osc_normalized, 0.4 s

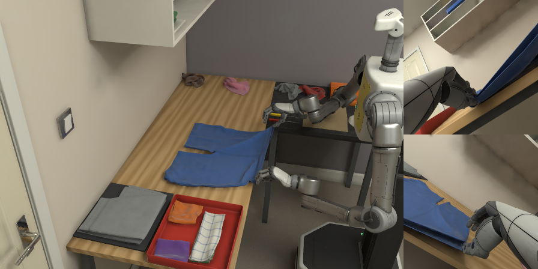R 506 -210 125, 46 1 -89, 89 -2 46, 36, tips 14 24 134, 25 76 135, 6 77 135, -12 77 132. L 512 149 24, 82 -2 -57, -57 1 -82, 0, tips 18 -46 135, 27 -56 136, 8 -54 135, -11 -51 132. Base. Camera 417 1663 1195, 20 -83 -53, -97 -24 0

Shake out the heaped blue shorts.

[0.177, -0.008, 0.255, -0.004, 0.304, 0.006, 0.30, -0.001, 0.012, -0.001, 0.000, 0.000, 0.000, 0.000, 0.000, 0.000, 0.000, 0.000, 0.000, 0.000, 0.000, 0.000, 0.000, 0.000, 0.000, 1.00, 0.000, 0.000, 0.000, 0.000, 0.000, 0.000, 0.000, 0.000, 0.000, 0.000, 0.000, 0.000, 0.000, 0.000, 0.000]
